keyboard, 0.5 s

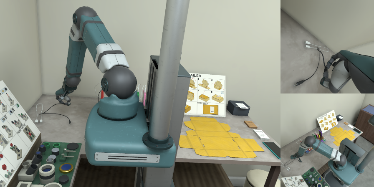R -378 595 1239, 15 94 31, -84 -5 54, 4, tips 18 33 106, 20 59 109, 6 45 63. Base. Camera 707, 4 37 93, 100 -10 0

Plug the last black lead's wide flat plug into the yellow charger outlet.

> d1 x4 thumb 0 -7 4 index -1 5 4 middle 0 0 -1
